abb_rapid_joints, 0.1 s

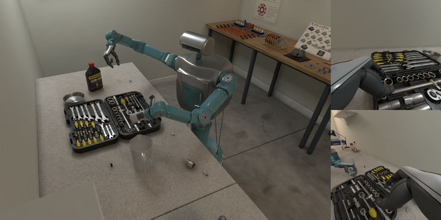R joints 143 76 -100 81 125 -77 19, 520 -393 1140, -5 62 -78, 100 8 0, 21, tips 15 22 124, 15 72 125, 6 44 74. L joints 76 3 -28 64 57 -70 31, 680 -29 960, -18 -68 -72, -97 26 0, 9, tips 15 -29 124, 15 -62 125, 7 -44 63. Torso joints 191. Base. Camera 1336 882 1807, -59 -57 -57, -70 71 1
T_ROB_R: MoveAbsJ [142.9,76.5,-100.0,81.3,125.1,-77.2,18.5], vmax, fine, tool0;
T_ROB_R: g_MoveTo 20.6;
T_ROB_R: Set_thumb [15.1,22.0,124.0];
T_ROB_R: Set_index [15.0,71.6,125.3];
T_ROB_R: Set_middle [6.5,43.7,73.7];
T_ROB_L: MoveAbsJ [76.4,3.4,-28.4,64.4,56.9,-70.4,30.7], vmax, fine, tool0;
T_ROB_L: g_MoveTo 8.8;
T_ROB_L: Set_thumb [15.0,-29.5,124.0];
T_ROB_L: Set_index [15.4,-62.2,125.1];
T_ROB_L: Set_middle [6.9,-44.4,63.3];
Set_torso [191.3];
Set_base [0.0,0.0,0.0];

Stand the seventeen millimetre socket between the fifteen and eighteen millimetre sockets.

T_ROB_R: MoveAbsJ [143.2,76.8,-99.9,81.7,125.0,-77.4,18.8], vmax, fine, tool0;
T_ROB_R: g_MoveTo 20.4;
T_ROB_R: Set_thumb [15.5,22.2,124.0];
T_ROB_R: Set_index [15.5,70.9,125.3];
T_ROB_R: Set_middle [6.5,43.8,74.0];
T_ROB_L: MoveAbsJ [76.2,3.6,-28.4,65.4,56.7,-70.6,31.2], vmax, fine, tool0;
T_ROB_L: g_MoveTo 0.0;
T_ROB_L: Set_thumb [16.4,-44.8,119.3];
T_ROB_L: Set_index [18.1,-47.9,120.4];
T_ROB_L: Set_middle [6.8,-43.9,63.6];
Set_base [32.1,1.6,-4.1];
